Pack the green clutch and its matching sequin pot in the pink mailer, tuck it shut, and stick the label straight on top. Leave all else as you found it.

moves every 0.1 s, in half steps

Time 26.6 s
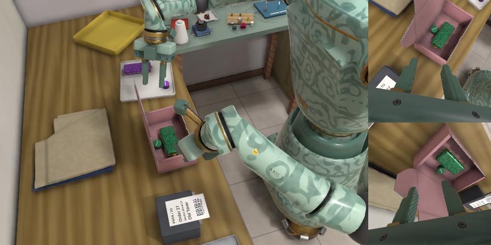C551 R468668425489591460597500474040e504648506 L492664363464582544580502560040e575640305

R479470546500460500500 L438494505486534492500
R476470543500460500500 L438500502486534492500
R473480529503462500500 L441508499486532492500
R466490509503462500500 L443512496486530492500
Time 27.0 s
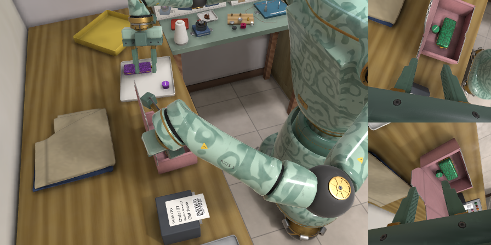C551 R462663433501591459600500503040e503643507 L479665364481588543592501539040e557636317

R459500488500462500500 L456512494487524493500
R455508477500464500500 L470508497490516496500
R465508478501472501500 L486504498
R477504484501480501500
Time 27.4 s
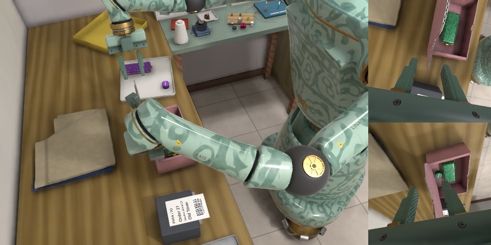C551 R454665429512591460596499526040e500640495 L474666363488591540596500529040e549633326

R490502490
R497500497500498503500
L501498501500500500500
hold
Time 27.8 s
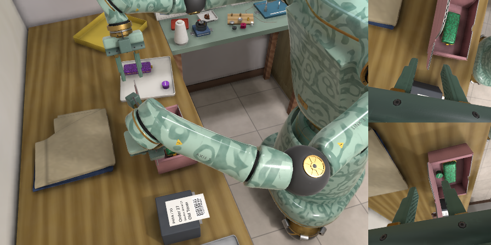C551 R453665428512591460596500529040e500639492 L474666363488591539596500529040e549633326

R503500500 L501500501
R507510493500502500500 L500512503500502500500
R508522486500502500486 L500524508500504500486
R509534481500502500500 L499536513
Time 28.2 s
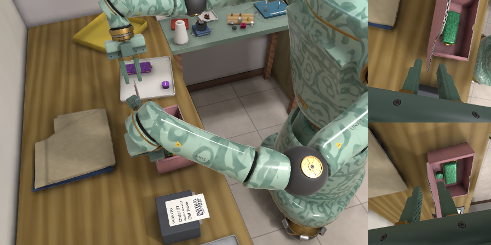C551 R454668426511591460596500528026e500641492 L474670364489591540596500527026e548634327

R509540481 L498538514
R508534483 L498534514
R507526487 L499524513
R504512493 L500514508
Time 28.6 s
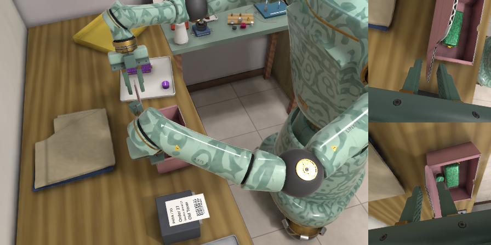C551 R455675423511591460596500527026e501646490 L473677367489591540596500527026e548638328

hold
hold
R501498501500500500474 L500498500501500501474
hold
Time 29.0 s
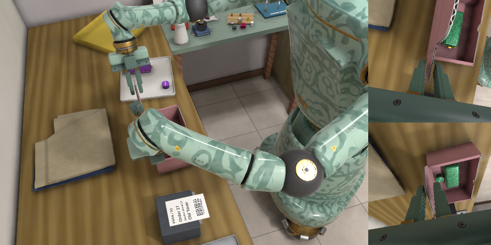C551 R455676423511591460596500527014e502646490 L473677367489591540596500527015e548639328

hold
L503498500
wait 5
L501498499
hold
hold
R501498501500504500500 L503498500500492500500
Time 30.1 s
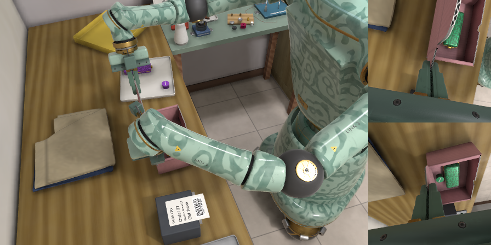C551 R455676423511591460596500527001e502646490 L473677367488591540596500527002e548639328

R503498500499510501500 L506498500500482500500
R507498501499518501500e505518515 L507498501500476500500
R509498503499526501500 L509498503500472500500
R510500501499534499500 L510498504501466499500
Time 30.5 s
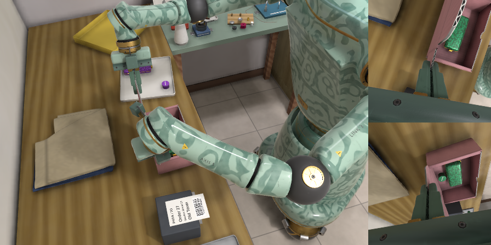C551 R456676423506591459599500516001e502649493 L474677367482591538591501542002e551640324

R510498501499538499500 L510498504501462499500
R511498500497538500500 L510498504501462499500
R511500500499538501500 L509498505501462499500
R511498500499538501500 L509498505500462497500
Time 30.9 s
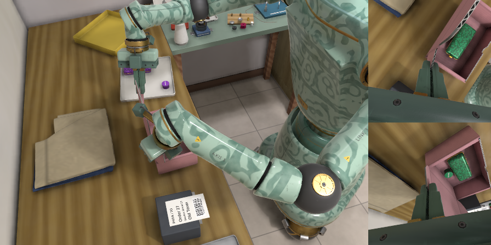C551 R458676423495591459599500488001e504651498 L476677368472591532576500565002e555640320

R510498498499538499500 L507498507500462497500
R510498498499538499500 L507498507499462499500
R510498498499538501500 L507500507500460500500
R510498495499538501500 L507500510501460499500
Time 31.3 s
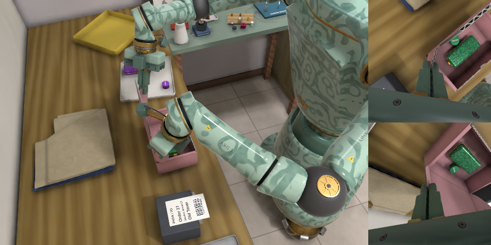C551 R460676423484591462592500461001e504651501 L477677370464590523555501584002e556639319

R510498495499538501500 L506500508500462497500
R508498494499538501500 L506498508500462497500
R508498494499538501500 L505500510500462497500
R508498494500538500500 L505500510500462497500
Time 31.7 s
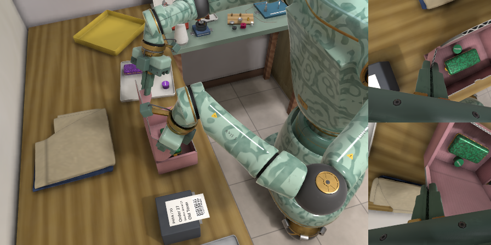C551 R462676422474591468578500437001e504650501 L478677371459590512530500596002e555637319

R508498494499538501500 L505500510500462497500
R507498493499538501500 L503498511501462499500
R507498493497538503500 L505500510500462500500
R510500493497536506500 L505500513500462503500
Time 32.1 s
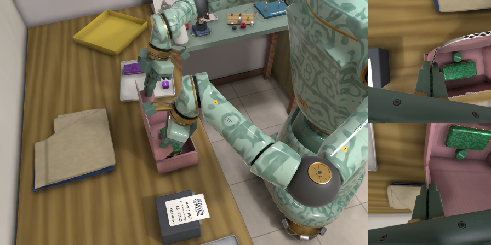C551 R463676420466591476557500418001e503648499 L478677373457590501502500600002e552634322

R513500495495536509500 L506502511499464507500
R515502495492534514500 L510504512498466511500
R517504497491530519500 L513506512498470517500
R521508498489524526500e511528502 L516510512496474524500
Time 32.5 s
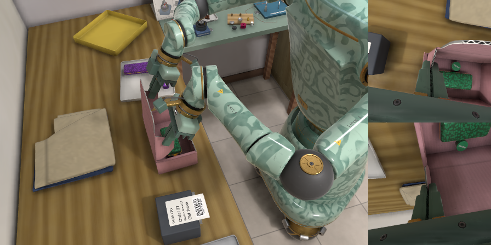C551 R466676420453586483535501406001e503649497 L480678376450585487477501597002e550633324

R523510499485520530500 L517512511495480528500
R523512502485512533500 L521514509492488531500
R521514504485506536500 L520518508491492533500
R521516504485502536500 L520520508490496534500
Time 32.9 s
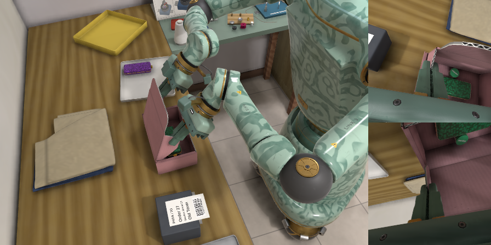C551 R470679420432571482525499403001e507657500 L484680377433570477467499594002e551638324

R520518505487502537500 L519522507490500534500
R520518505487500537500 L517524505490500534500
R519520504488500536500 L517524505488500533500
R516520504487500534500e518522519 L514524505488500533500
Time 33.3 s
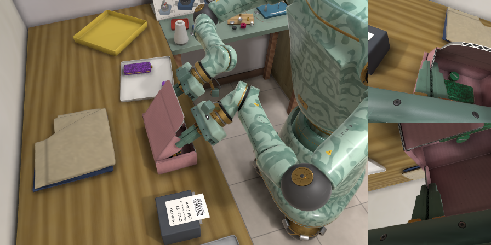C551 R474684421416549478524498403001e512665505 L487684379417548473467497594002e553648325

R514518502490498531500 L513524504488500530500
R511514502491498524500 L509520503491500524500
R508510500492498520500 L506516503493500519500e502520510
R506504500 L503510500
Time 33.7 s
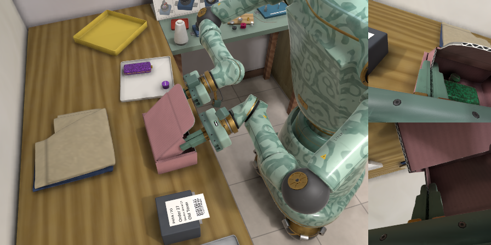C551 R476687422409532475525497403001e515668507 L489688379410531471468496595002e555655327

hold
L500504500
hold
L500504500499498499515
hold
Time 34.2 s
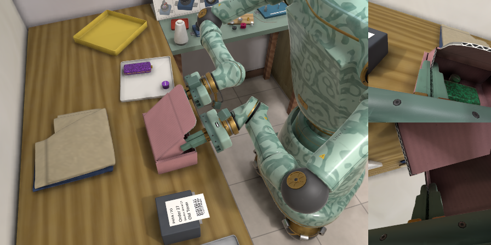C551 R476688422408529475525497403001e515669507 L490688380409528471468495595002e555655327

hold
hold
L503498500
R500498500499500501500 L520492505
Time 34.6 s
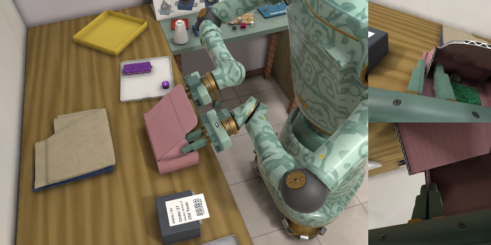C551 R476688422408529474526497403001e515668507 L490689380409529470467496594017e555655328

L538488509
L552484500e521516487
L555484483499500499484
R500500500 L540480466501502490500
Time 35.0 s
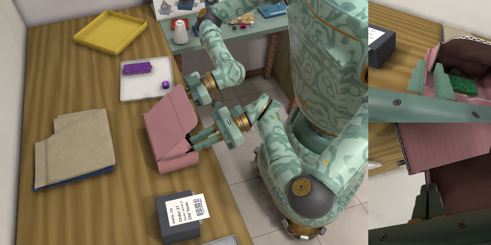C551 R476687422408529474526496403001e515668507 L499686379409529470468497595011e559658325

L520474458504504479500
L502466472506506470500e507436457
L495462490507508466500e495432473
L492460500506508464500e490436485
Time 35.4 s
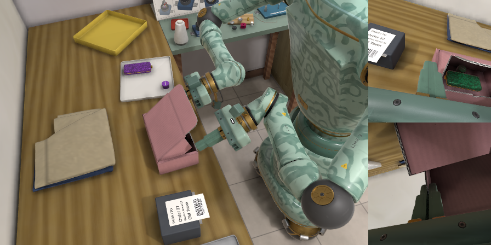C551 R476688422408529474526496403001e515669507 L501680373415547475471499596000e562647316

L492462500506508464500e490438488
L493462502507508463500
L493460502507508463500
L493458502507508463500
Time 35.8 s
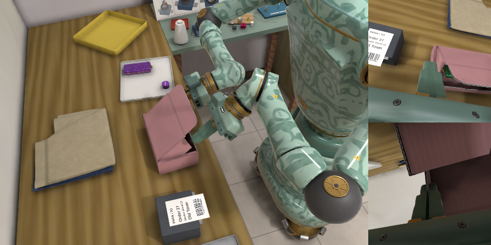C551 R476688422408529474526496403001e515669507 L499672374429569483477501597000e560635314

L494460503507506463500
L493464513507508463500
L488470527507508463500
L479482554507508463500
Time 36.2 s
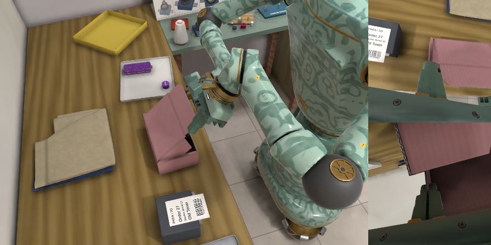C551 R476688422408529474526496403001e515669507 L497664376449586490483502599000e556625317

L472492576509508464500
L470500590507508466500
L473506590506506470500
L484518578504504481500
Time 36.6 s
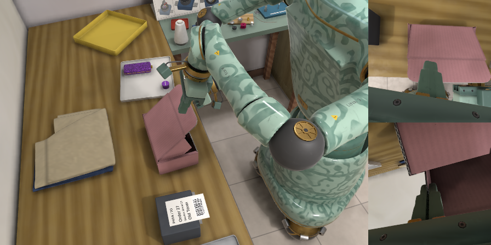C551 R476688422408529474526496403001e515669507 L490664393472596496488500599000e543620334

L498528561503502491500
L511536541
L516538526
L516540512e499532504
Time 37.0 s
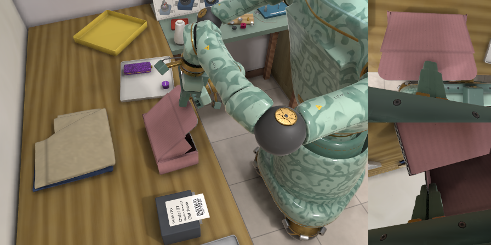C551 R476688422408529474526496403001e515669507 L491671403476597498489500599000e539622341

L513542507
L506544503
L500544500
L499528499
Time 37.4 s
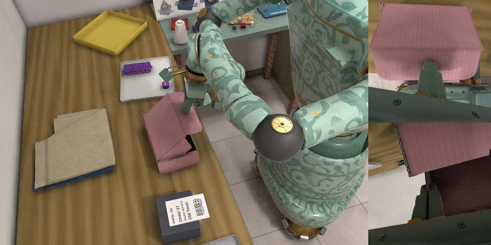C551 R476688422408528474526496404001e515668507 L493677404476597498489500599000e540628341

hold
hold
L503498500
R503496500501500499515 L504486501
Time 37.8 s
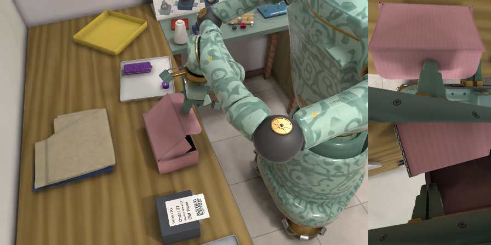C551 R476688422408528474526496403001e515668507 L493678404475597498489500599000e540628341

R503496500 L506476503
R506496500 L506476503
R521494506 L504486501
R537488516499500499500
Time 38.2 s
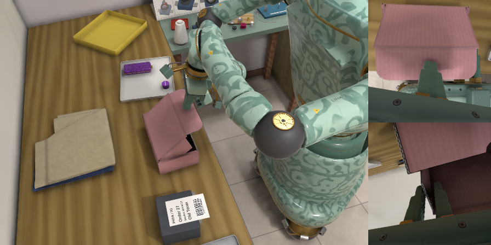C551 R478687422408529474526496403016e516669507 L494675404476597498489500599000e539625341

R541486536
R531484551e511492549
R506484563501492493500e498454578 L500498500
R483480564501482484500e493418601
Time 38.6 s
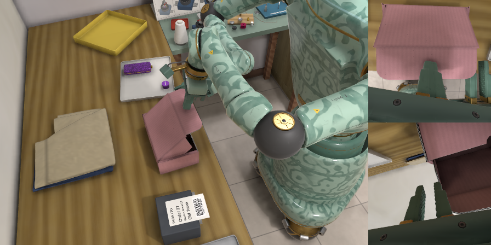C551 R483684431409531472528495404016e518667517 L494674404476597498489499599000e539625341

R473478552501474479500e499400600
R474476536501472476540
R475476523502470474540
R474476516503470473540
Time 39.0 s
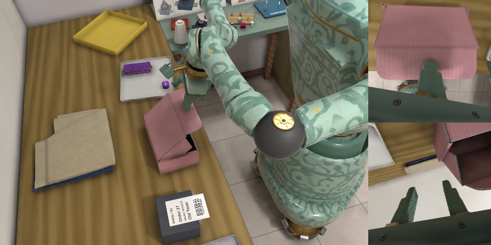C551 R478679440423545456545490411056e519647536 L494674404475597498489499599000e539625341

R468478505502470474539
R466478493501470473500
R467482483501470473500
R468486475502470474500
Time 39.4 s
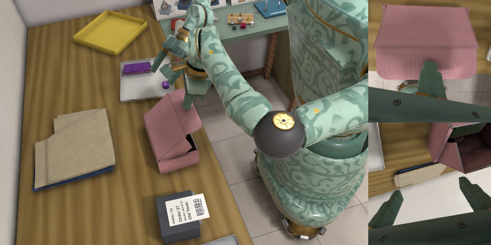C551 R471675439444558442560480422095e520635541 L494674404476597498489499599000e539625341

R474494467502470474500
R480502460501470473500
R487510452501470473500
R491514448501470476500
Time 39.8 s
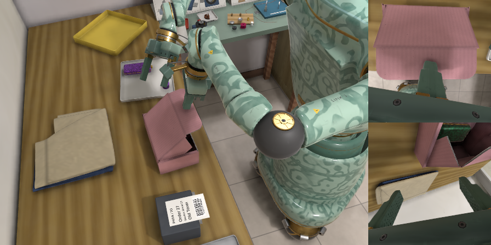C551 R465675431469567432570467436095e513629534 L494674404476597498489500599000e539625341

R494516448501470476500
R494516448502470474500
R496514446502470474500
R496514446501472473500
